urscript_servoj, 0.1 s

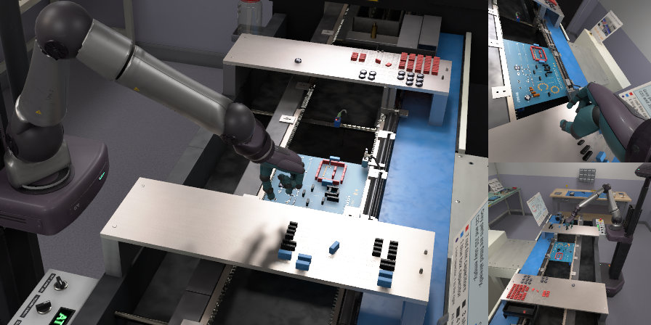R joints 29 32 40 100 9 25 -49, 575 97 301, 1 0 -100, 74 68 1, 15, tips 15 26 125, 15 68 125, 6 44 74, -10 40 66, -21 39 59. Torso joints 744. Base. Camera 826 -1076 1196, -22 79 -57, 96 28 1
servoj([0.5100, 0.5569, 0.6940, 1.7460, 0.1635, 0.4381, -0.8611])
rq_move(215)
set_thumb([0.015, 0.026, 0.125])
set_index([0.015, 0.068, 0.125])
set_middle([0.006, 0.044, 0.074])
set_ring([-0.010, 0.040, 0.066])
set_little([-0.021, 0.039, 0.059])
set_torso([0.744])
set_base([0.000, 0.000, 0.0000])

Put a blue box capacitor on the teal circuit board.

servoj([0.4649, 0.5009, 0.5757, 1.7809, 0.1763, 0.3533, -0.7108])
rq_move(211)
set_thumb([0.015, 0.025, 0.125])
set_index([0.015, 0.069, 0.126])
set_middle([0.006, 0.043, 0.074])
set_little([-0.022, 0.039, 0.059])
